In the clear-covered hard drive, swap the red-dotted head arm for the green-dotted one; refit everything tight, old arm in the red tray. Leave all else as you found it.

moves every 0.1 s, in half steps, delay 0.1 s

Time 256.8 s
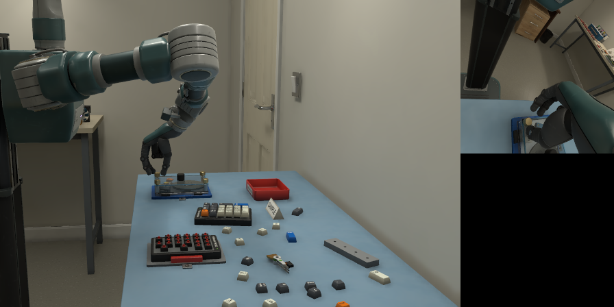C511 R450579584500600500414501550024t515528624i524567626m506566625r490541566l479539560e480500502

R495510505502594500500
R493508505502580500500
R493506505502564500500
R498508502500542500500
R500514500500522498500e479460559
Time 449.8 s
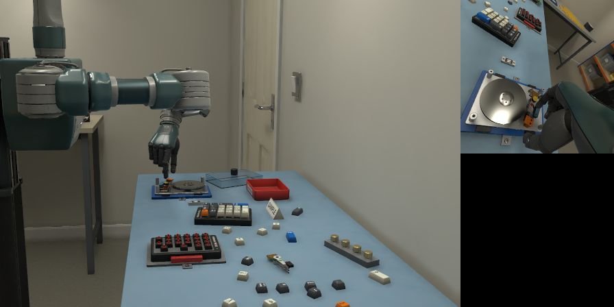C511 R455585606501600500479500402029t515516625i515578625m507543574r490540566l478539559e475522555

R496514499i500489500
R496512499t500510498i501491499r500500499
R496512499t500501500i500499500r500500501
R496514499t500506499i501494499r500499500
R498516500t501517494i502482494m500500498r500500498l501500498e501522494
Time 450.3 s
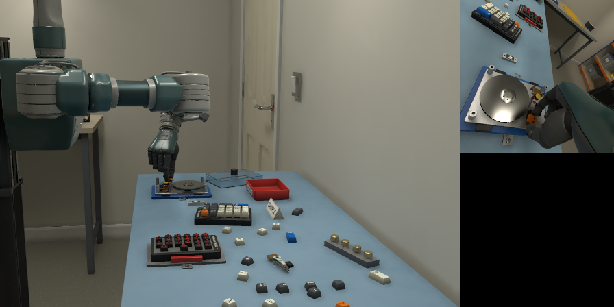C511 R455590606501600500479500402010t515529624i516565625m507543574r490540566l478539559e475525555

R498510500t500503499i500497499m499500500r500500499l501500500e501522496
Rt500495501i499506502r500500501
Rt500493502i499508502m500500502
Rt500494502i499507502r500500501l500500501
Rt500498500i499505501
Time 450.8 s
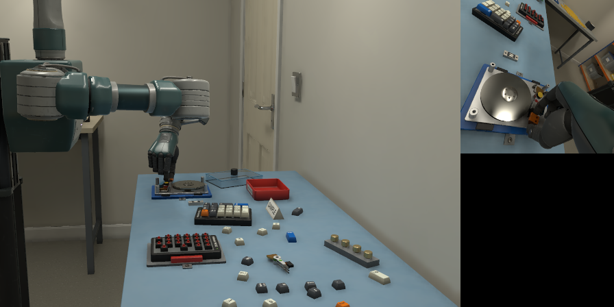C511 R455591606501600500479500402012t515528625i515565625m506543574r490540566l479539559e475527555

hold
R497500497t500501500
hold
hold
Ri499501500
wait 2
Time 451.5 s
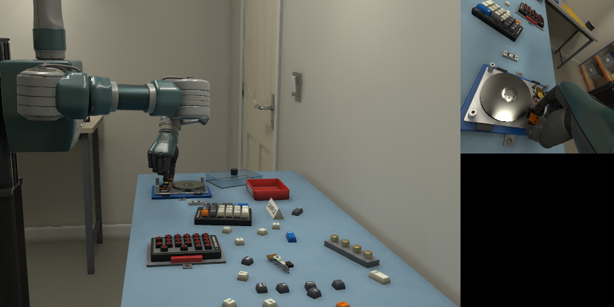C511 R455591606501600500479500402012t515528625i515567626m507543575r490540566l479539560e475527555

Rt500506500i501494500
hold
Rt500506500i501493500
Rt500501499i501493499
Ri500494500
Rt500503499i500497500
